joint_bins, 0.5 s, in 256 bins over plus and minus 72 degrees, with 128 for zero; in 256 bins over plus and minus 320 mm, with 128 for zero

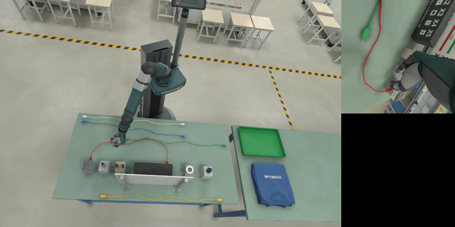R joints 58 40 100 0 -96, 372 -562 943, -21 -79 -58, 85 15 -51, 17, tips 15 24 124, 15 70 125, 7 43 74. Torso joints 660. Base. Camera 919 -593 2248, -39 35 -85, 48 87 14

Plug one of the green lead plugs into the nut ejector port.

125 117 152 112 185 46 128 128 128 128 128 128 128 128 128 128 128 128 128
